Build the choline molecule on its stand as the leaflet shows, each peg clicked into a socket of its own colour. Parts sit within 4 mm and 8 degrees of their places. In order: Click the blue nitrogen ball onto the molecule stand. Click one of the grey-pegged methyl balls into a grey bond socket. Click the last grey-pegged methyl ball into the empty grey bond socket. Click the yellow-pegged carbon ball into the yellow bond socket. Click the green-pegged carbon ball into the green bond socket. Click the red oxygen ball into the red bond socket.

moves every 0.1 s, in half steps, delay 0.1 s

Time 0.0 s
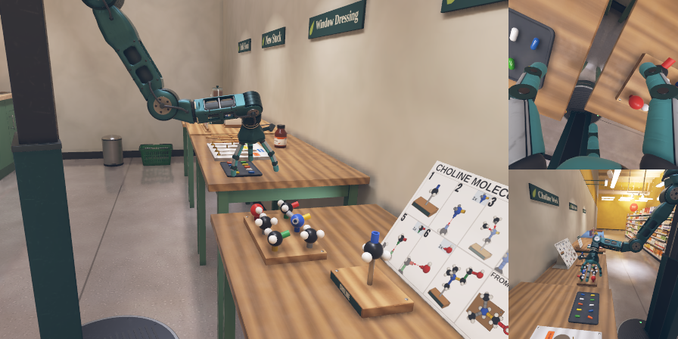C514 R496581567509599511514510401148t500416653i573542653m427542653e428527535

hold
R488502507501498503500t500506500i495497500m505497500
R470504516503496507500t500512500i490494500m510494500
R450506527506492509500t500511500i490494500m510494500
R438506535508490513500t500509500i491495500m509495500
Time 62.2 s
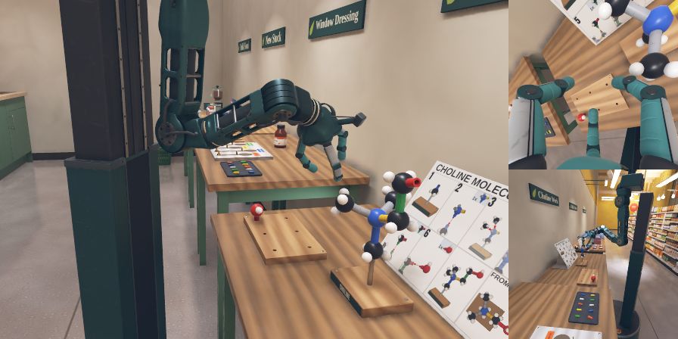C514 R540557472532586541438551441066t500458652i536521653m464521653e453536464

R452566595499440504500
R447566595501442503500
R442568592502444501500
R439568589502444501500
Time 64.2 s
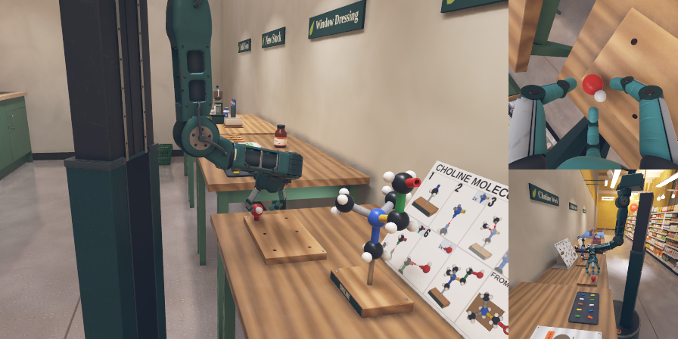C514 R502602527477586546527551419057t500463652i532518652m468518652e464536460

R492528516t500505500i496497500m504497500
R495520511t500505500i496497500m504497500
R498510506t500505500i496497500m504497500
R499504502t500505500i496497500m504497500
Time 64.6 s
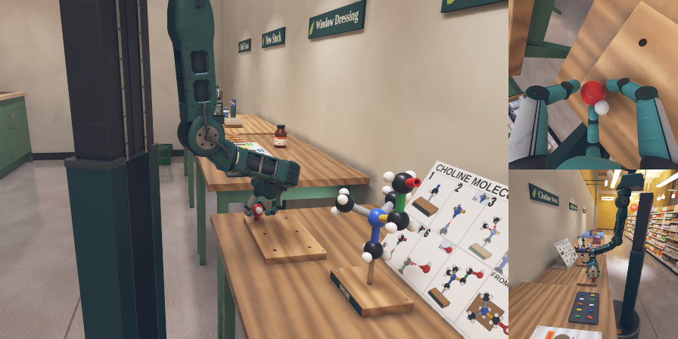C514 R500607530477585547527552419045t500469652i527516652m473516652e466536461

Rt500504500i496497500m504497500
Rt500504500i496497500m504497500
Rt500499500i496497500m500500499
Rt500504499i495497498m505497498
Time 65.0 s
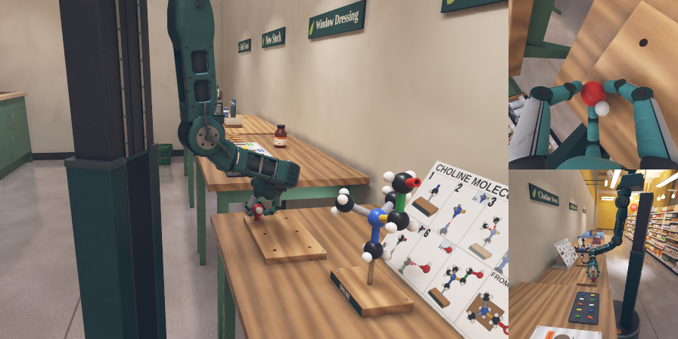C514 R500607530477585547527552419040t500472653i523513653m475514653e466536461

Rt500511496i487493494m514492494
R499494502t500514495i485491493m517490493
R499486502
R498474499t500512495i486492493
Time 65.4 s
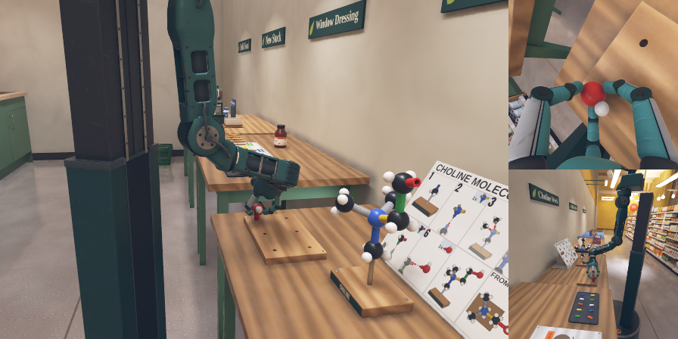C514 R500605530477585547527552419036t500473652i522513652m477514652e466536461

R501466496499500497500m515491493
R509468487498494489500
R514474476496486481500
R520482463496480471500
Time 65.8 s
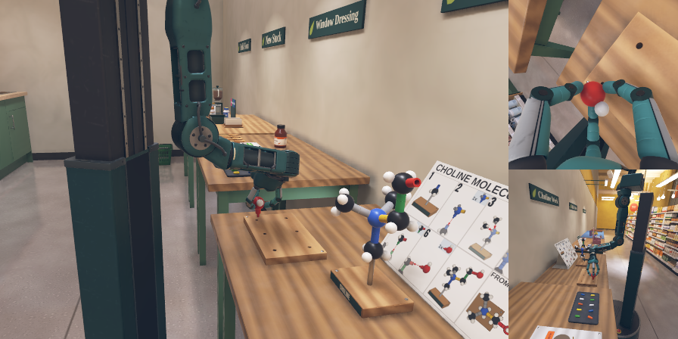C514 R502599527482588545535548420036t500474652i522513652m477514652e462536459

R525488452493476464500
R529494443492470458500
R534498436492468456500t500514495i484491492m517489492
R538502427491466453500t500515494i482489491m519488491
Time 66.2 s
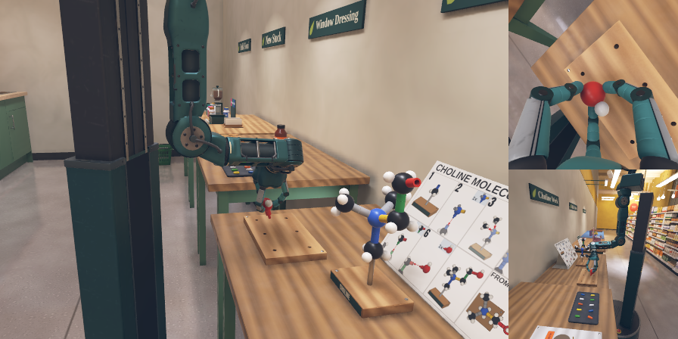C514 R509597515500592538563530428036t500474652i522513652m477514652e459536458

R540506421489464452500t500517493i480488489m521487489
R540506416488462451500m521487489
R541508412486462449500m521487489
R541508407486460449500m521487489
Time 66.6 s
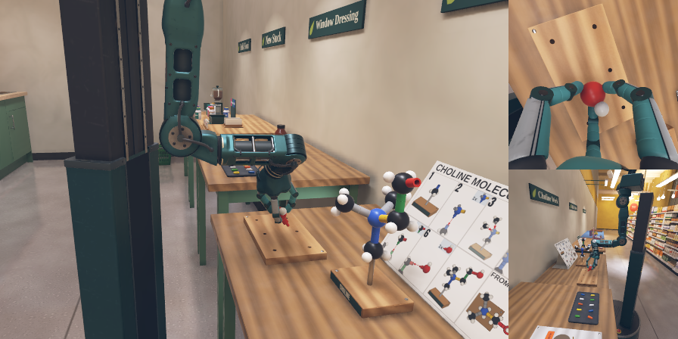C514 R519599495527590535587493451036t500474652i522513652m477513652e454536458

R541508404488458451500
R539506401487458452500
R538502398486458457500
R538496395485456458500
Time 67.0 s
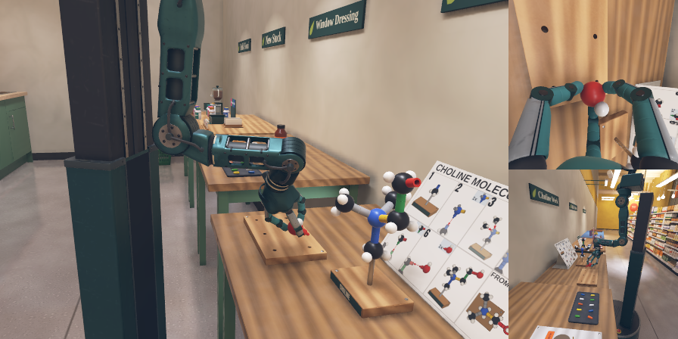C514 R527599476543581538590463477036t500474652i522513652m477513652e453536462

R537488389485454461500
R534480386486452464500
R534472383486450467500
R534464383485448468500m521486489
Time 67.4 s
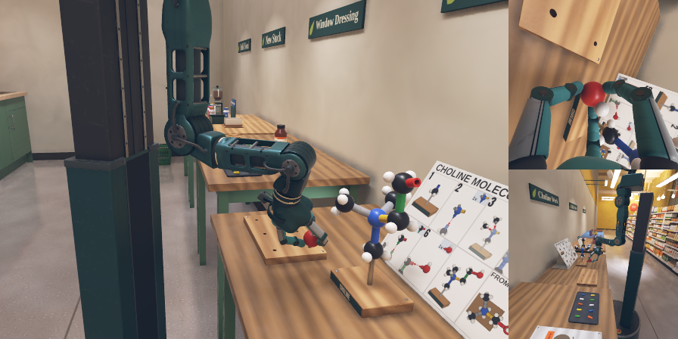C514 R534595453549572548578439512036t500474652i522513652m477513652e463536460

R535456381486448471500m521486490
R536450384486448474500m521486490
R536442387488446475500m521486489
R540434392489446478500m521486489
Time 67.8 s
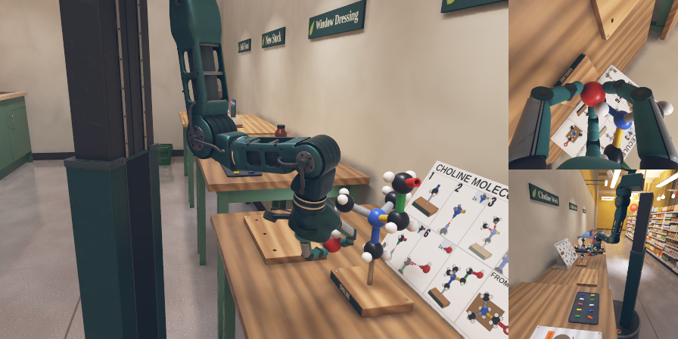C514 R541584428542568560553428544036t500474652i522513652m477513652e478534446

R544430399489446480500m521486489
R548424409488446482500i480488490m521486489
R551420418489448485500m521486489
R557418430489450488500m521486489
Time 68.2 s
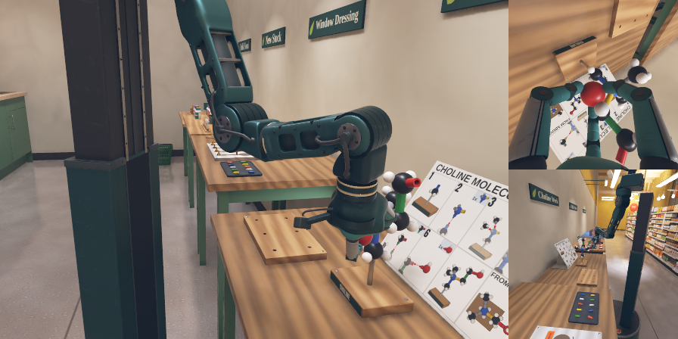C514 R550568408525568569522427565036t500474652i522513652m477513652e494524428

R564420442488450489500m520486489
R565422455488454489500m520486489
R565426465487458491500t500515493i482490491m518487490
R562434477488462492500t500514494i485491493m516488492
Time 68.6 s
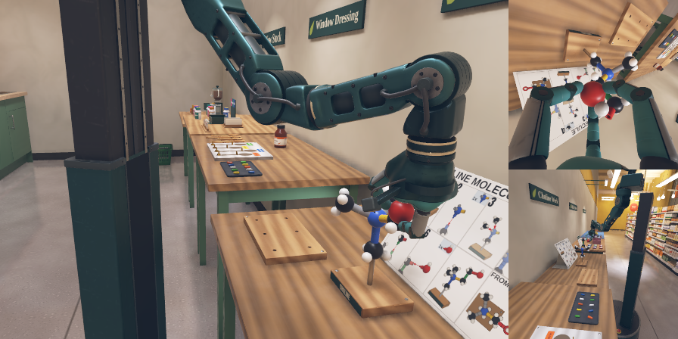C514 R565550397504574568489433574036t500474652i522513652m477513652e511507416

R557440488490466493500t500512495i487492494m514489493
R546454500492472494500m514489493
R538466509493480495500m514489493
R520484514497490498500m514489493
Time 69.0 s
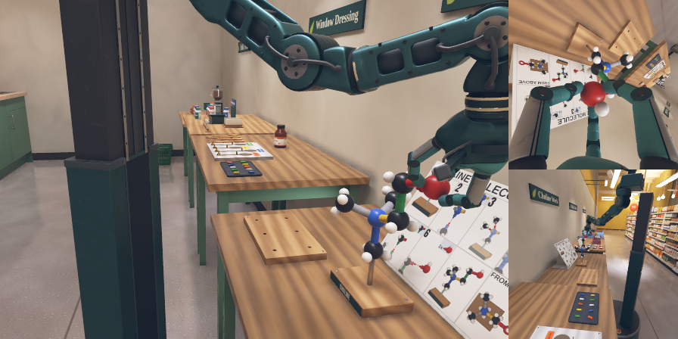C514 R573541397495577564474437573036t500474652i522513652m477513652e521495414

R504496512m514489493
R497502508m514489493
R498502503m514489493
Rm514489493
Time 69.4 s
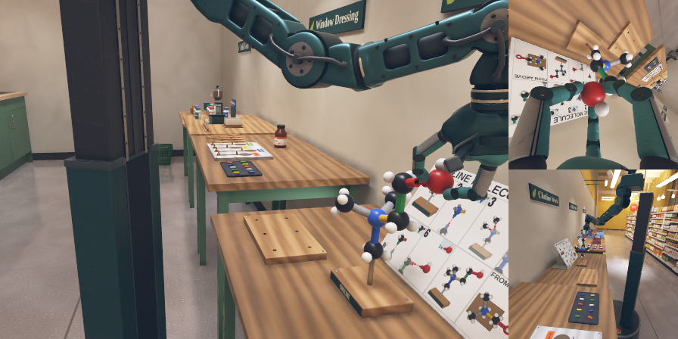C514 R574541398494577563473438573036t500474652i522513652m477513652e521496415

Rm514489493
Rm514489493
Rm514489493
R501500503m514489493
R500500507500504500500m514489493
R498502513501506498500m514489493
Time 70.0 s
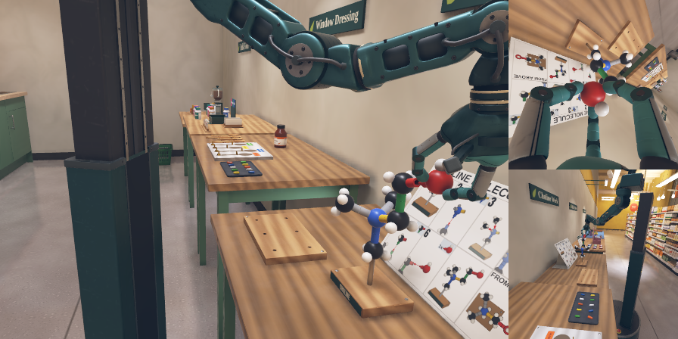C514 R574541399495577563473438574036t500474652i522513652m477513652e521497415

R496504517m514489493
R495506518500502500500m514489493
R496506519m514489493
R496506519m514489493
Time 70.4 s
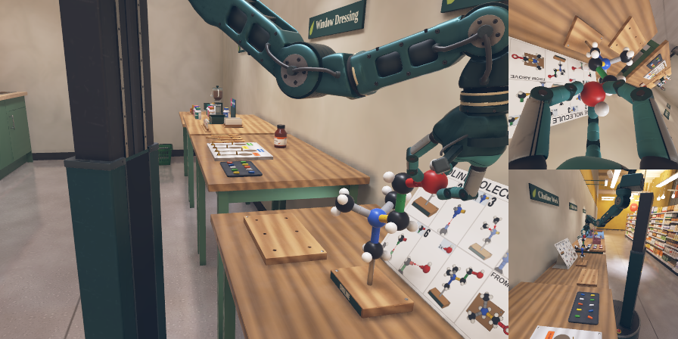C514 R573542403497577564475438574036t500474652i522513652m477513652e519501418

R496508517m514488493
R495508514m514488493
R497508512502500501500t500514495i485491493m516487492
Rt500516494i483489492m518486491
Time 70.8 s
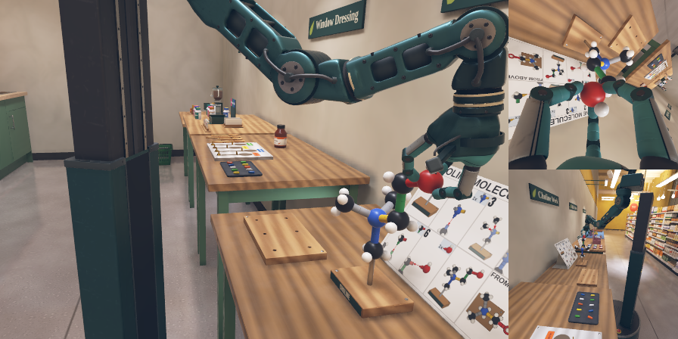C514 R572543404497577563475438574036t500473652i522513652m477513652e518503419

R500504507t500518493i481488491m520485489
R502502501m520485489
R501500498m520485489
R501498496i481488490m520485489
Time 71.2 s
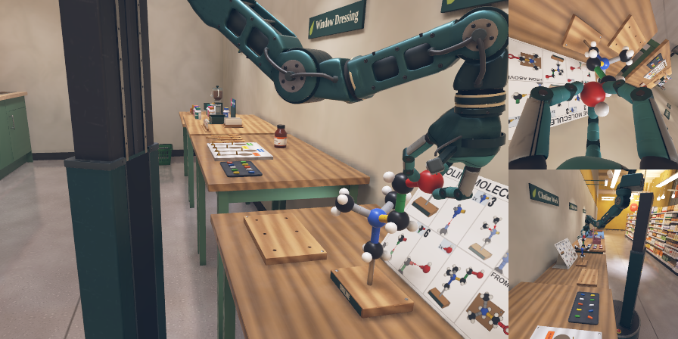C514 R573543404496577564475437574036t500474652i522513652m477513652e519502419

R501498496m520485489
Rt500512495i487492494m513488493
Rt500514495i485490493m516487492
Rt500515493i482489491m518486490
Rt500512495i486491494m514488493
R501500498t500504498i495497498m505496498
R500498500t500499500i501500500m499500500
R499494497t500499500i501501500m499501500
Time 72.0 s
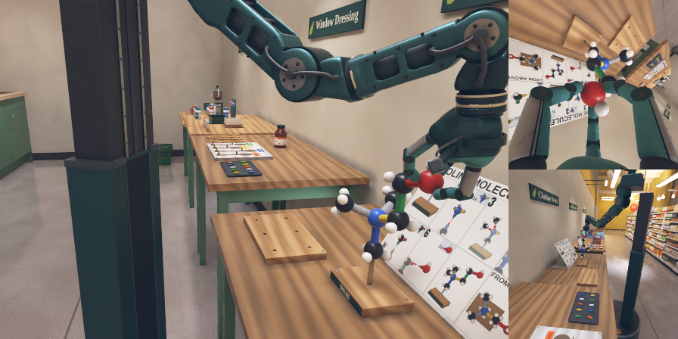C514 R573543404496577564475437574038t500472652i523513652m476514652e519502419

R501490491t500498500i501501500m499501500
R501482484t500498500i502501500m498501500
R500474478t500495500i505503500m495503500
R502466472t500489500i510506500m491505500
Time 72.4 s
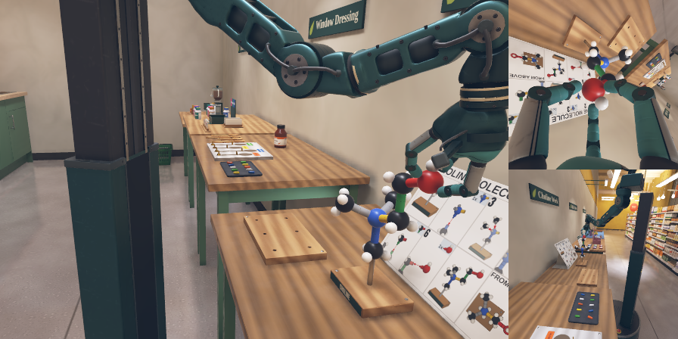C514 R573539401497577564475437574044t500469652i526515652m473515653e520499416

R503460468t500485500i514508500m487507500
R502458465t500483500i516509500m485509500
R502458465t500486500i513508500m487507500
R502458465
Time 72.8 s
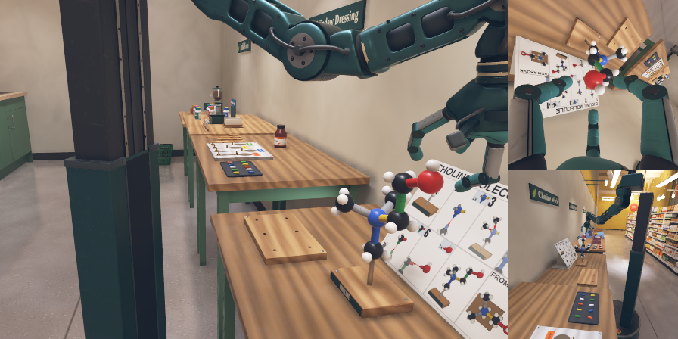C514 R574530393496577564475437574082t500450652i542524653m458524653e522490411

R503462468
R501466474
R501474481
R501486488
